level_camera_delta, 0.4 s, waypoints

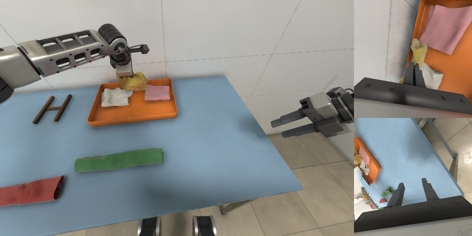R 314 328 246, -54 82 19, 77 57 -28, 46. L -203 321 540, -8 84 54, 13 54 -83, 3. Base. Head 0 49. Camera 442, 0 75 66, 100 0 0

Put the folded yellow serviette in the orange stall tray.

L508545446500500500502 B500500500 E500500
